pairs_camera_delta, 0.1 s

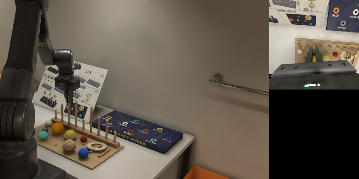R -314 52 1500, 0 88 48, 92 19 -34, 9. Base. Camera 731, 7 -94 -34

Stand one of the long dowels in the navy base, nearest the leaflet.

position x=+13 y=-32 z=-5 rotation rx=+0.1 ry=-0.9 rz=-0.4 grip=-9 | base forward=+0 left=+0 turn_left=+0.0
